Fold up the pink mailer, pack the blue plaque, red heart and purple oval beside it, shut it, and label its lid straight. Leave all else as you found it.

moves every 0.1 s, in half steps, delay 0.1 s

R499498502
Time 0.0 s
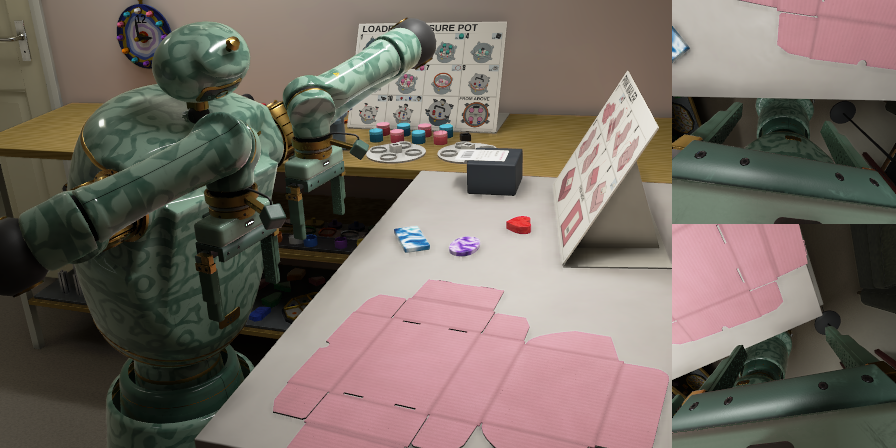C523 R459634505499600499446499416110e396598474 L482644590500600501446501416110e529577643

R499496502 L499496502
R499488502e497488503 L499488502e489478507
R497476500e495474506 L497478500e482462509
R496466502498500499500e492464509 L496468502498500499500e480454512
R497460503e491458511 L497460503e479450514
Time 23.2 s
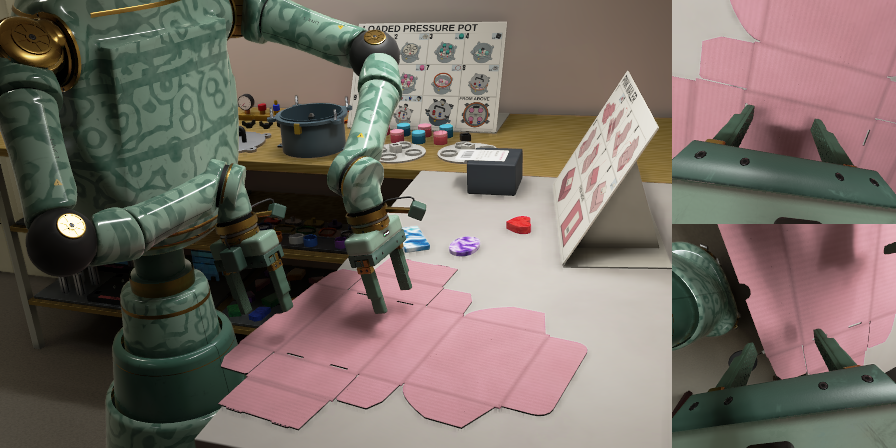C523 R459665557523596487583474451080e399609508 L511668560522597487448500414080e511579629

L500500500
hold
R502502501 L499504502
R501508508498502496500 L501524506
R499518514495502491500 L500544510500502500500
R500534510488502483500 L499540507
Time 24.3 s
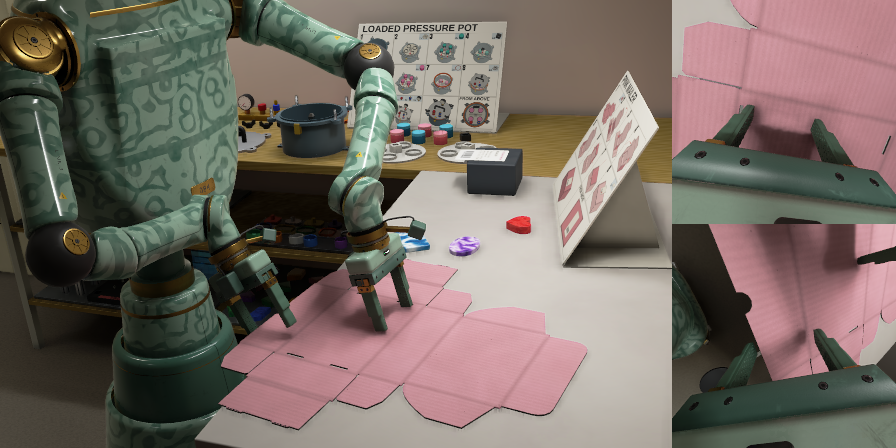C523 R461677558545585472572447455080e396616514 L511677561523596487448500415080e508585629

R507490495 L499522502
R501474498 L500528503
R504458498 L500530503
R511446493 L500530503500500503500
R521442486e511486486
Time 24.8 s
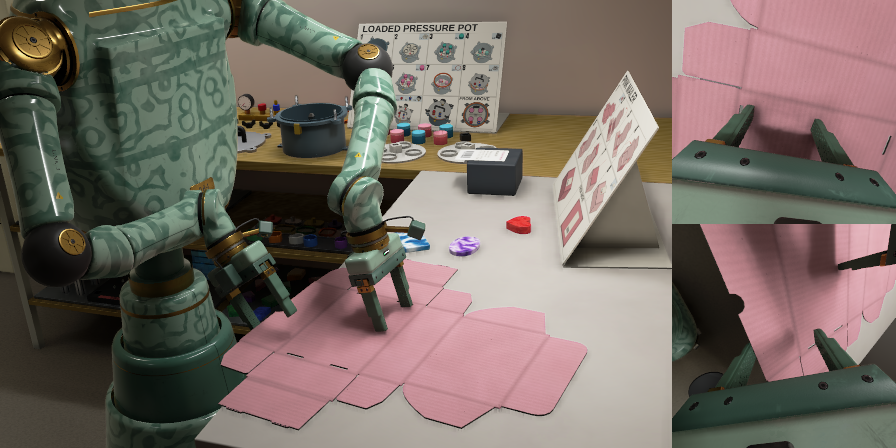C523 R462671557549582470570443457081e395616514 L511677561523596486448501415080e508585628

R534444481e520482485
R546452473e524480486
R555462467e526478487
R560476464e527476486
R562488462500502497500
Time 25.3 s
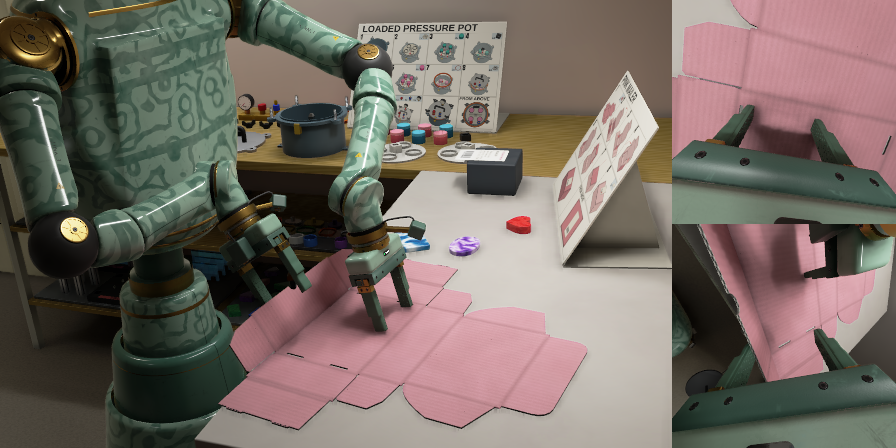C523 R470658552548583471571444457081e399612511 L511677561523596487448501415080e508585628

R561506460
R557522461
R551536466
R541544472
R526542480
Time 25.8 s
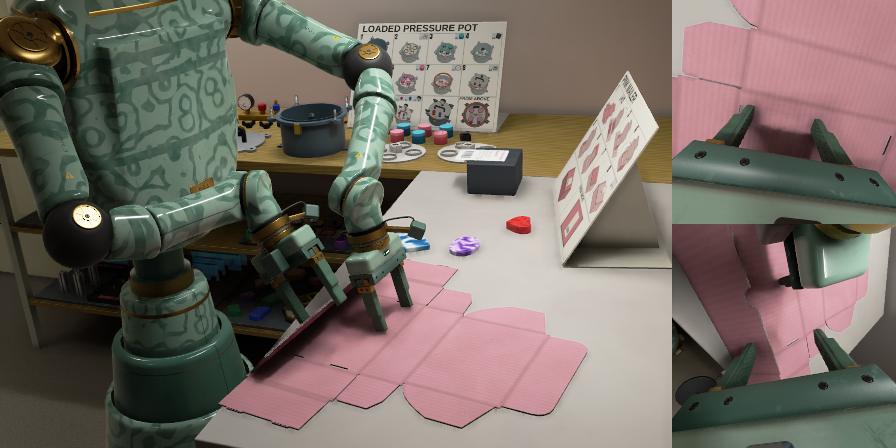C523 R484662544548582471570443457080e405608510 L511677561523596487448501415080e508585628

R520540485
R518540484
R514536486498502499489
R506530492502502507500
R504518495507502513487
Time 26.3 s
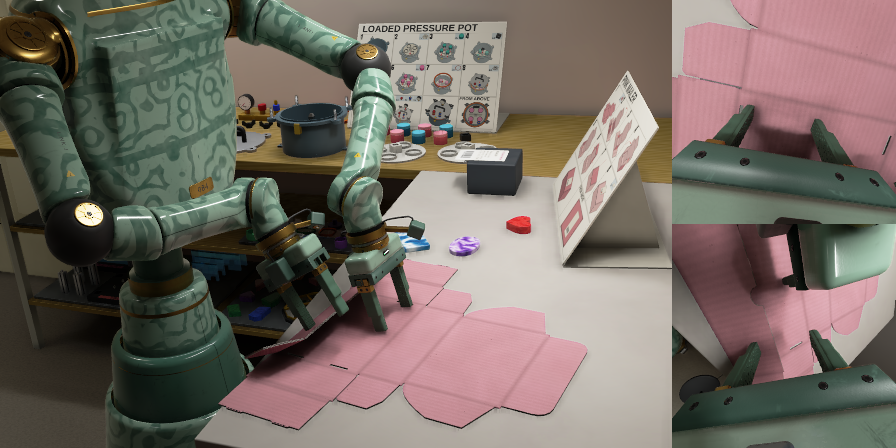C523 R484665544545585473572447455068e406607510 L511677561523596486448501415080e508585628

R493512502512502520500e514486496
R488500506514502521487e513482493
R476498514515500525500
R472498519515500525489
R467502522517500527500
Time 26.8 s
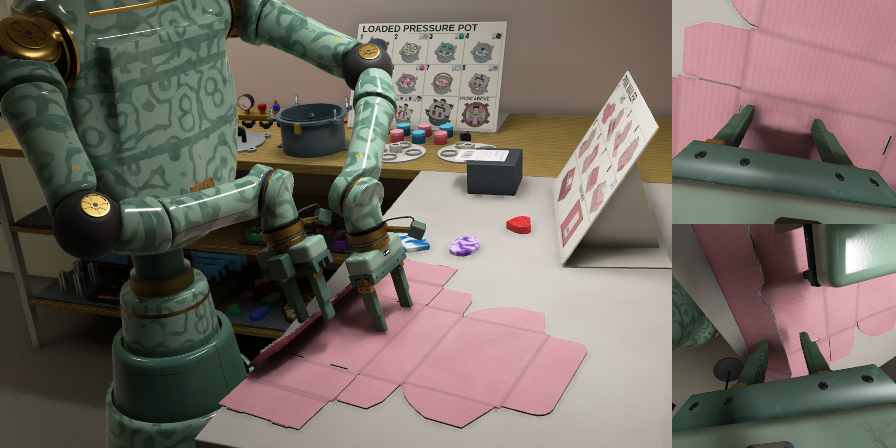C523 R479665547525596485582471450033e410604509 L511677561523596487448501415080e508585628

R465504523519500528488
R467510522519500528500
R468512520515500525494
R479508514510500516500
R491504505
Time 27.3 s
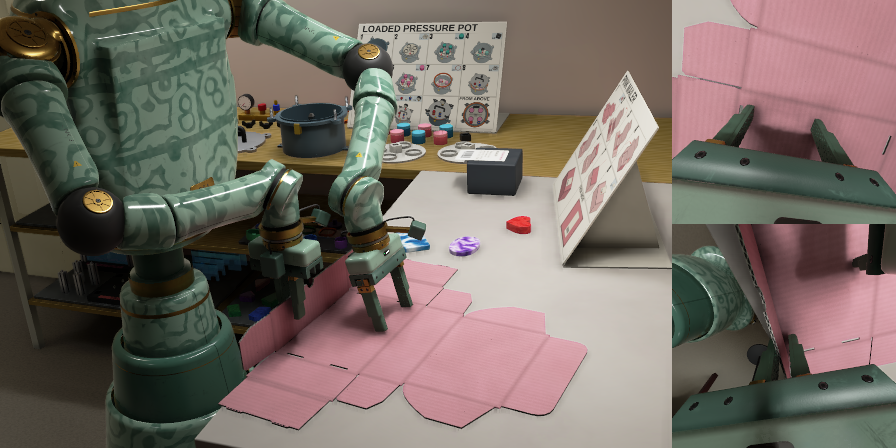C523 R469667553502600499585498448015e411603509 L511677561523596487448501415080e508585628

R499502502
hold
hold
R503502497500500500485
hold
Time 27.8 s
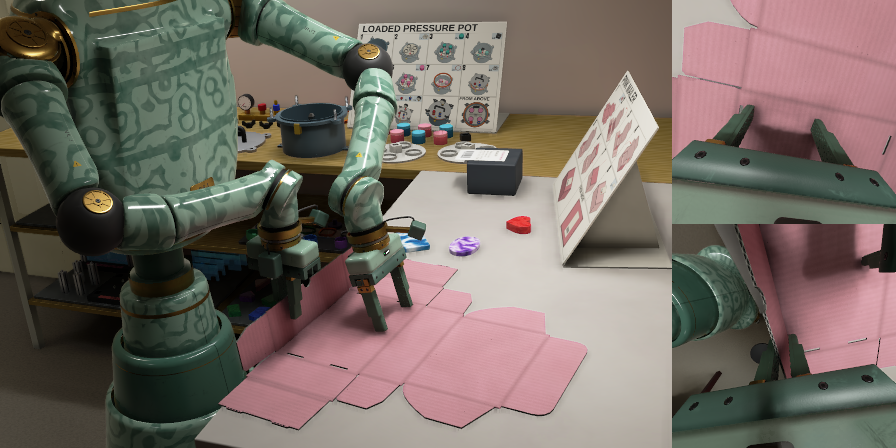C523 R468667553501600500585499448015e411603509 L511677561523596487448501415080e508585628

hold
R500502500500502503500
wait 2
L500506500499500502460
L499486507499500502460
L504480542496500505460
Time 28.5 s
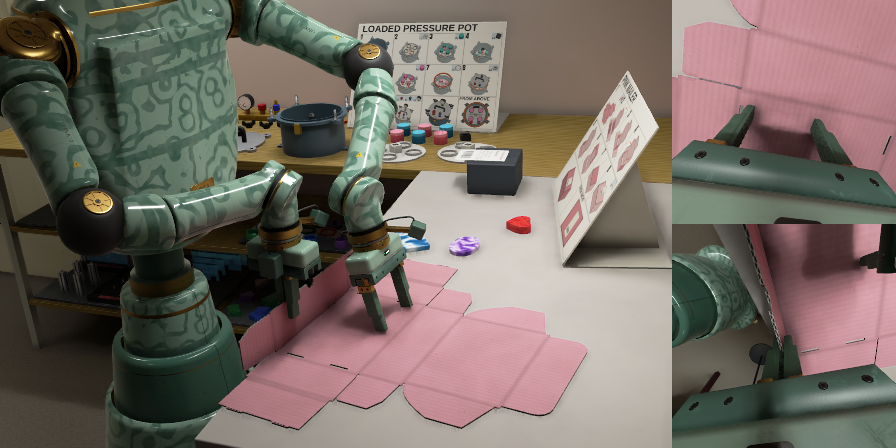C523 R469667553501600500585499448003e411603509 L511677561522597487448501415064e508585629

L508482582494502508460e544476585
L510490601492502509500e544478605
L512494605492500509500e533482612
L512494605492500509500e523482614
L509494606494502511500
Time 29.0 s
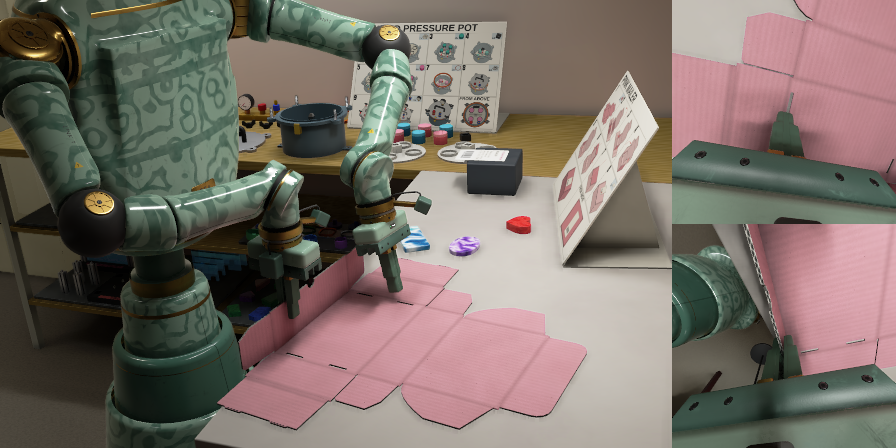C523 R469667553501600500585500448003e411603509 L513673582516597481447492415000e518580651

L502496605494502511500
L490498601494500511500
L461504587494500511500
L430510567492500509500
L413514535492500509500
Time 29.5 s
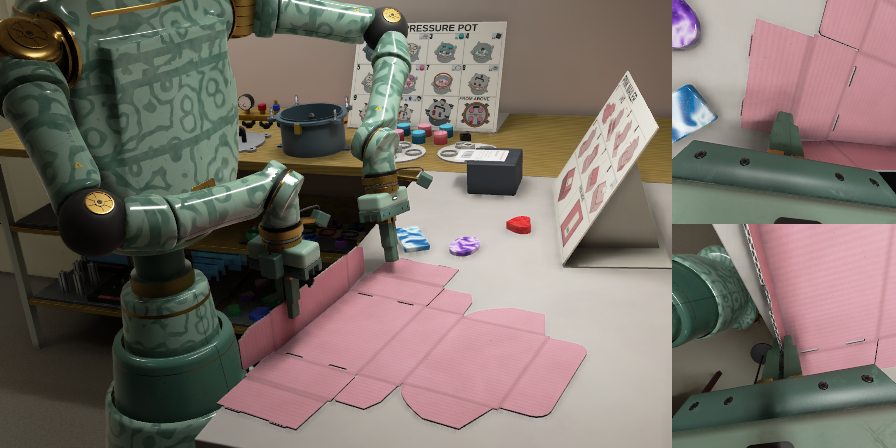C523 R469667553500600500585500448003e411603509 L510672609506597475448481417000e518577680

L415514500494502511500e492526501
L452514458494502511500e503520461
L494510431495500509500
L529504439500502510500
L547500458504504511500
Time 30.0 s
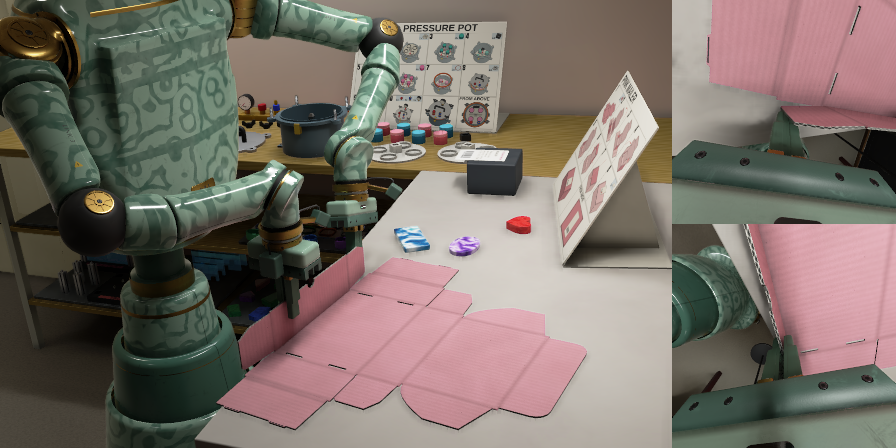C523 R469667553500600500585500447003e411603509 L495675605497595469450472418000e516582679

L546498460505504509500
L536498449504502508500
L520498441505502509500
L505498437505504509500
L485498439505504509500
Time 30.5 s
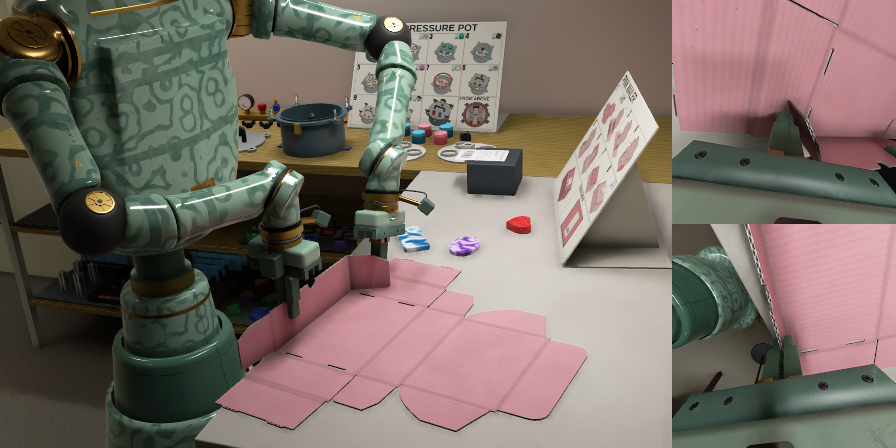C523 R469667553501600500585500447003e411603509 L505675592487596473450471419000e519579663

L469498444505502509500e492504437
L454498455505502509500e491504444
L447498467505504509500
L453500482505504507500
L467500493502502504500
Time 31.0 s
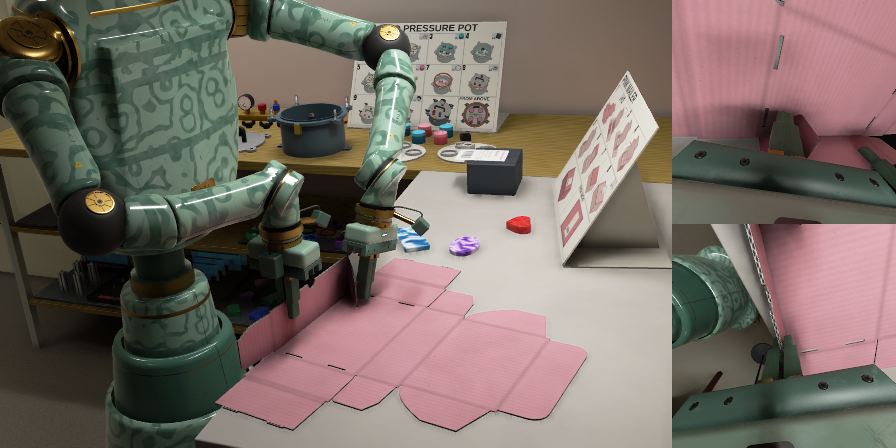C523 R469667553500600500585500447003e411603509 L496675579478595480450471419000e517580648

L483500499500500503500
hold
hold
hold
hold
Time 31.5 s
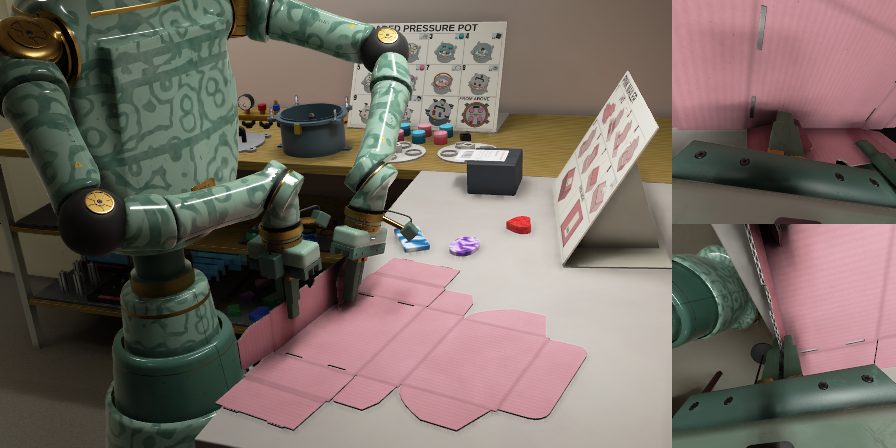C523 R469667553500600500585500447003e411603509 L492675577476595481450471419000e516581646

hold
L503500503
L522496502494498501500
L544490503487496500500
L571484504479494501500
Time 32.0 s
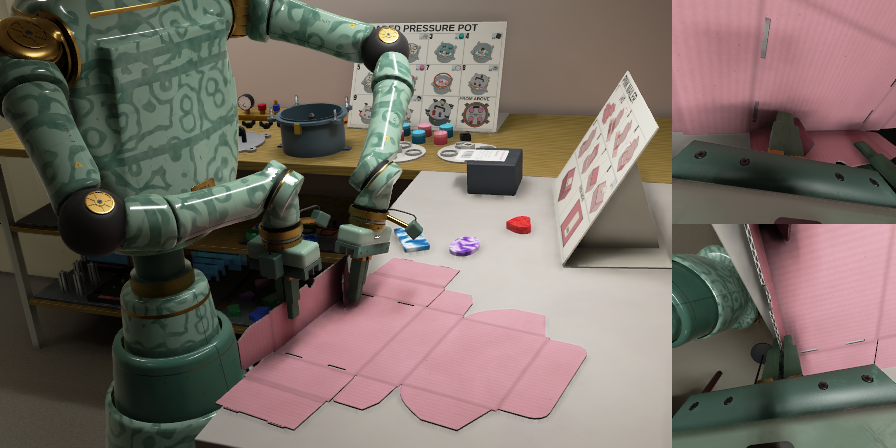C523 R469667553500600500585500447003e411603509 L495675578476594478451468419000e517581647

L591482505473494501540
L601482505472492500540
L603484504472492500540
L603490504470492502533
R500502500501500498500 L603494504470492502500
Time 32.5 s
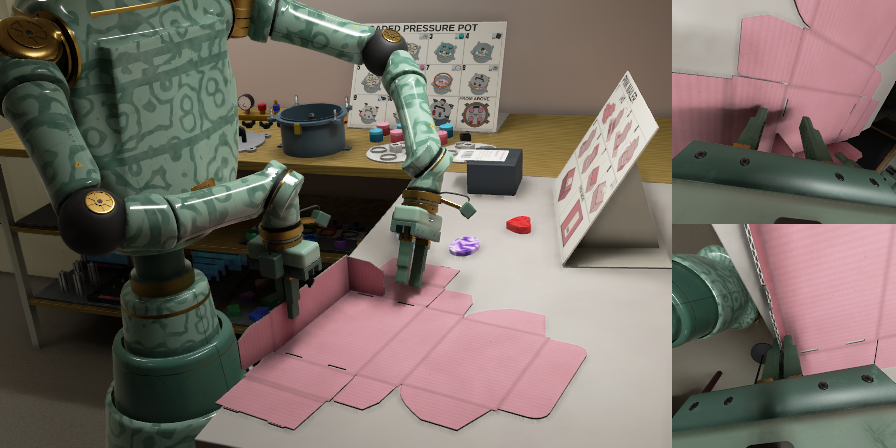C523 R469667553500600500585500447003e411603509 L520670578477585453456448427061e517585662

R498498499508500496500 L601494505472492500500
R497496495513500493500 L594494504473492499500
R497496495515500491500 L552498496483494499500
R497496495512500492500 L508500484493498499500
R497500497508500494500 L484498472
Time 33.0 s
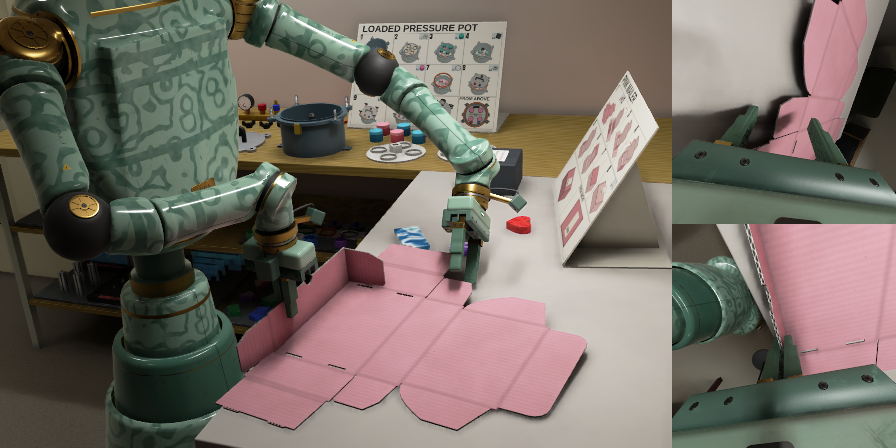C523 R468666552505600508585500447003e407603506 L541669578480573435461433437070e513594664

R498502499 L477496465
L479478465e510480490
L479458465
R500506503497500503500 L476456463
R502508504491500508500 L468466454
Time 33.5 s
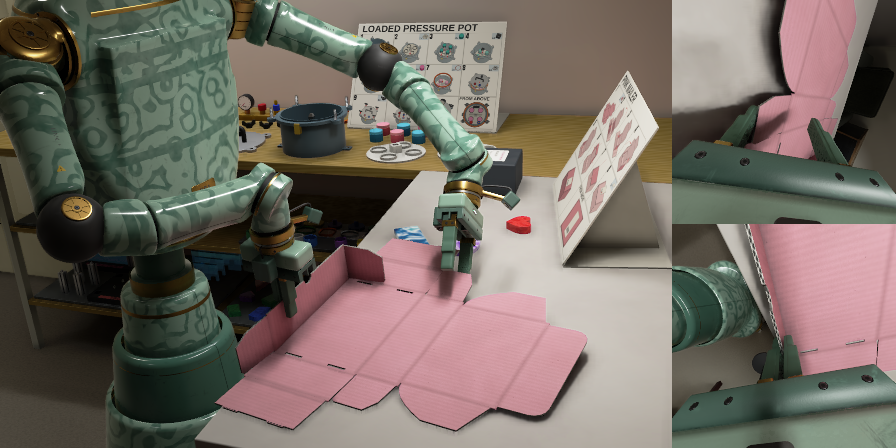C523 R468665552506599509585500447003e405603505 L537663570480573435461433437070e514591661

R502508507489498507500 L465478448
R502508507491498505500 L464488445
R502512504 L464500445
R500514503 L468514451
R499516502 L473534457
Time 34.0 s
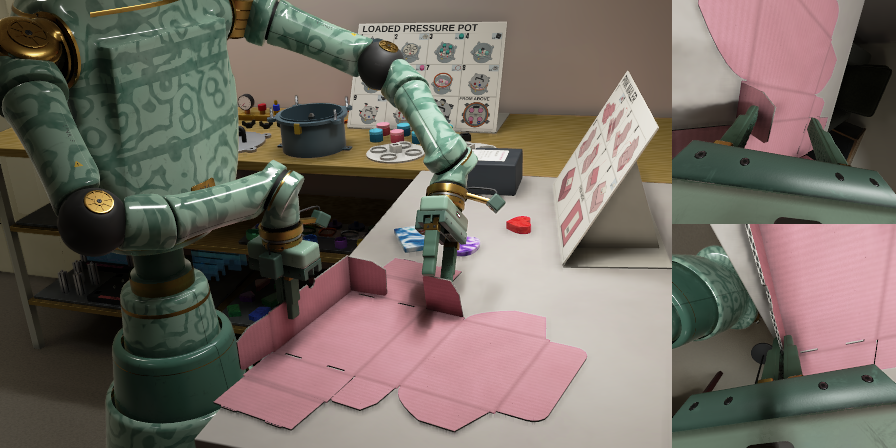C523 R469667553500600500584500447003e411603509 L528660557480573435461433437070e515589653

L478544464
L485538477
L493526489503500500490
L501510498512500494500
L506496505522502489490e517454475
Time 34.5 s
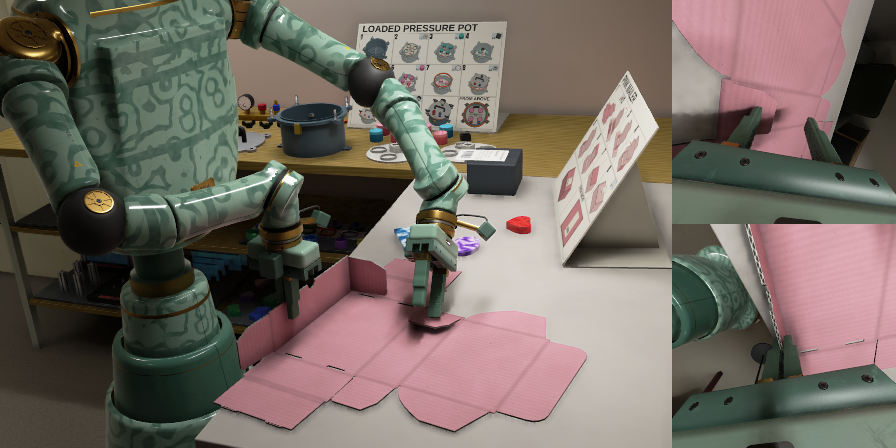C523 R469667553500600500585500447003e411603509 L523669549480575436460435436060e510595644

L513490513529502487500e520442472
L517488517530502486490
L518490520530502486500
L518490522529502487490
L521492528529502487500
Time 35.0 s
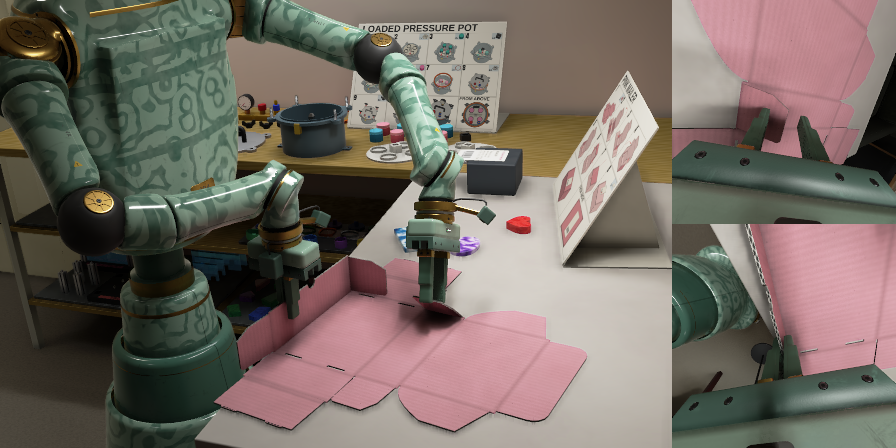C523 R469667553501600500585499447003e411603509 L527666553490590458452459423030e513582637

L522494530531502487490
L523498532531500487500
L524502530531500487495
L527510524532500490500
L526514516531502494500
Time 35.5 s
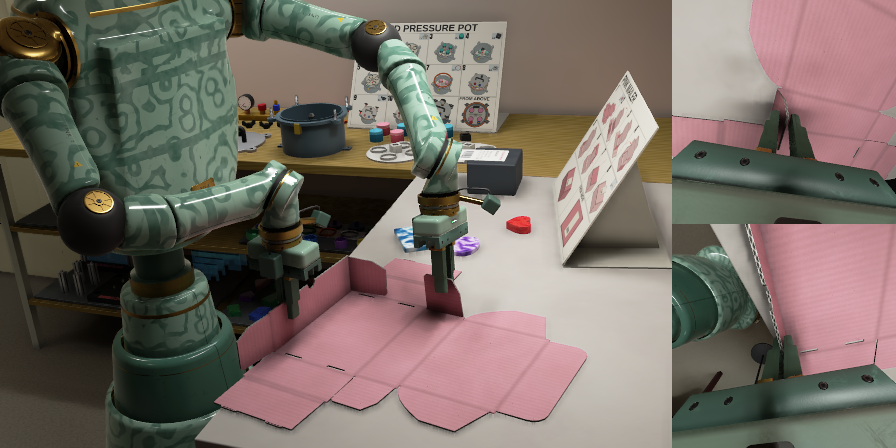C523 R469667553500600500585499447003e411603509 L533665562502599486448489415015e513575630

L515510507520502498500
hold
L502500501
L500502500500500500485
hold
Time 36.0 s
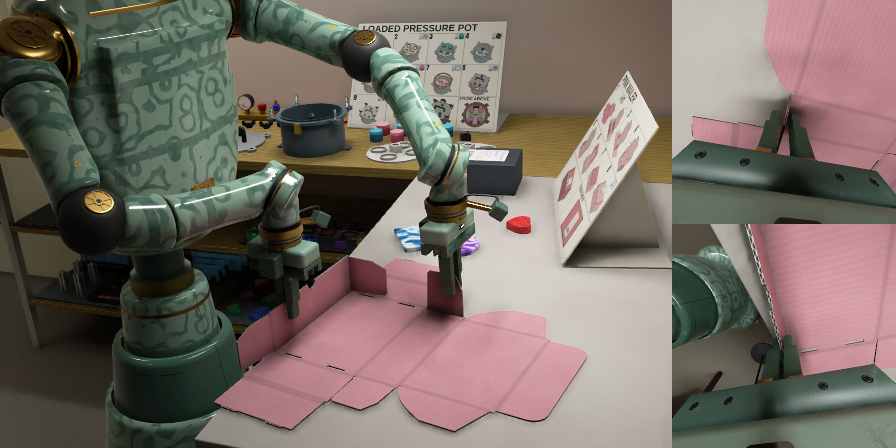C523 R469667553500600500585499447003e411603509 L536667563504600497447500415010e508578623

hold
L505502504
hold
L505502504501498498500
hold
hold
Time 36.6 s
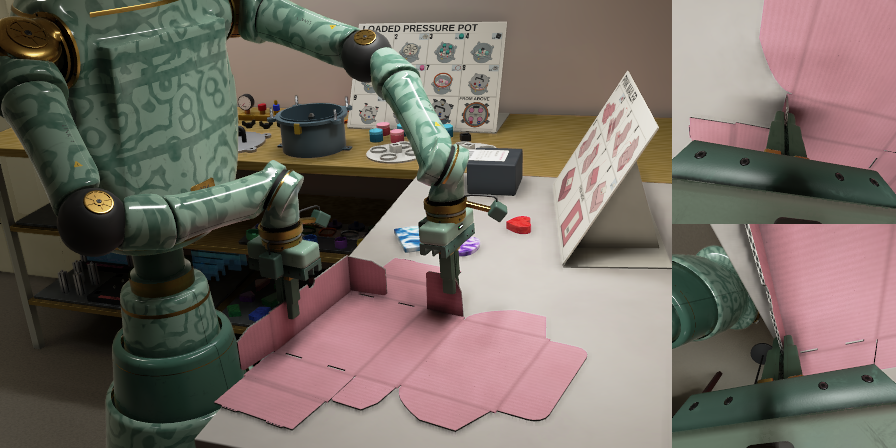C523 R469667553501600500585499447003e411603509 L535667563503600497446499416002e508578623

L490488512508498506506
L475476521513498516500
L460476524514500521500
L447478527513502529506
R506516499500504503500 L442486527512508533500e505494507
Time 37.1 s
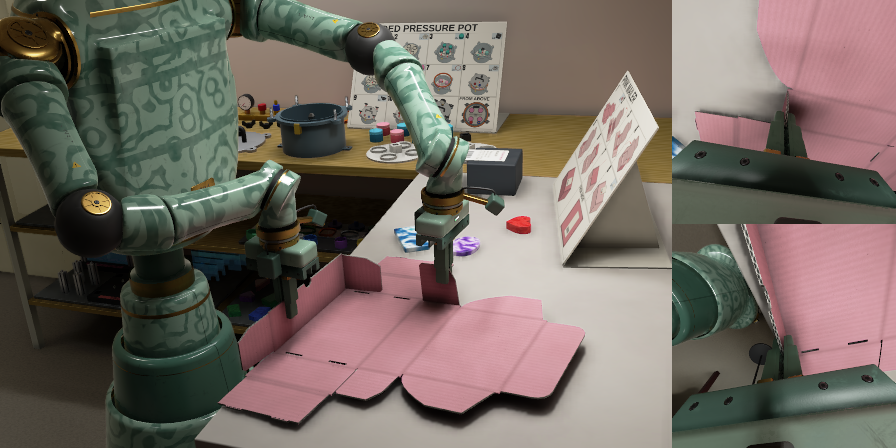C523 R468667553501600500586499449003e410603508 L532663567497600503449502414003e510575625

L440494529509514533500
L450502526499516520506
L459508526491516505500
L470510522484516492506
L475512521481518485500
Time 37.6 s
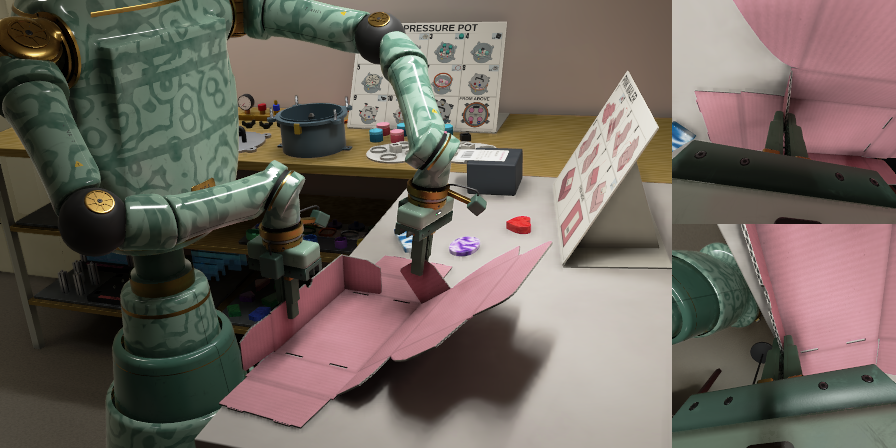C523 R468667553499600501586501450003e411603509 L522662574488599503441495420004e514572632

L479516519481518482500
L482520519482518480500
L486524517484520479500
L489528517485520480500
L493532515486520479506
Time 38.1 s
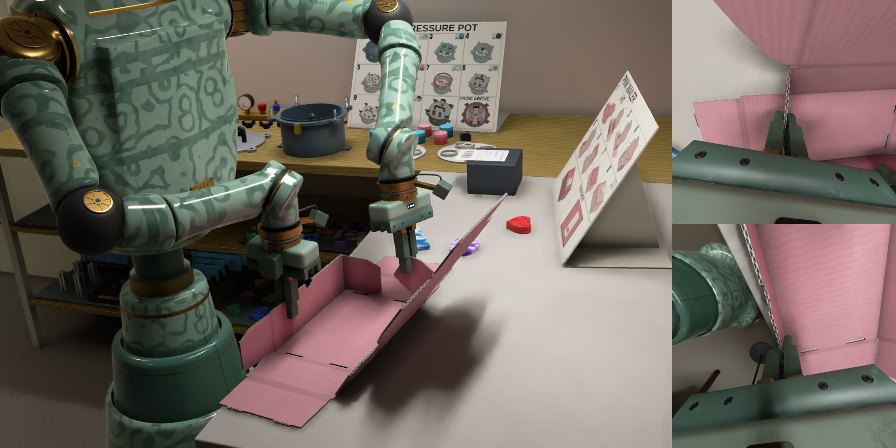C523 R468667553500600500586500450003e411603509 L518664578509598482428494431005e519567645

L496536515488520477500
L500542513486518476506
L502548510486516479500
L503554505487508481506
L504554498487496484500e483560512
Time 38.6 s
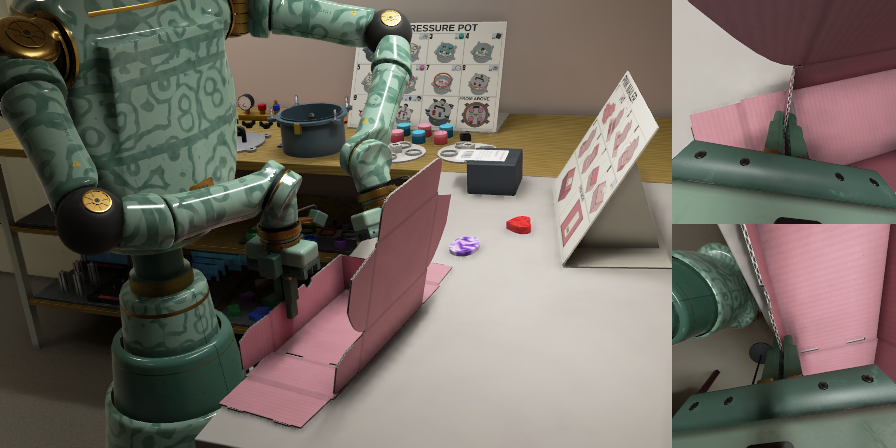C523 R468667553501600500586500449003e411603509 L516670582524590463418498443005e520575656

L501540493490482490506
L495522491497472495500
L492512488501466498500
L490510487502464501500
L491512485500464500500
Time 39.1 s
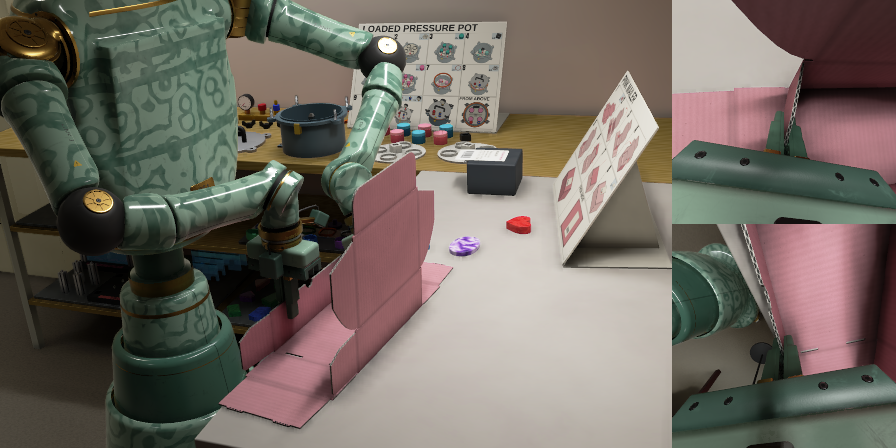C523 R468667553500600501586500449003e411603509 L514676580538586465433500426003e516587655

L491516485500470500500e482526465
L495524491500482500500
L498530496
L500532497
L500532497500500503500
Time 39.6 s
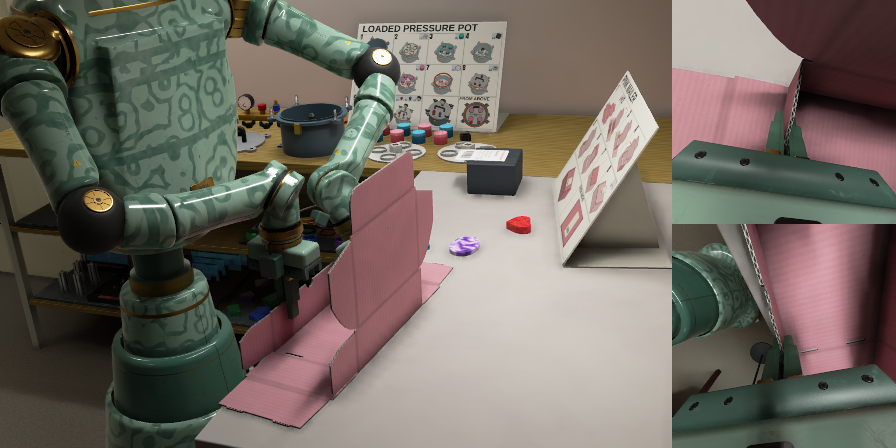C523 R468667553500600501586500449003e411603509 L513676578545585473447500415003e513591649

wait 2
L500530497500500503490
R502514501498504499515
R500508500
R501494498500506497500
R503472497503510497500
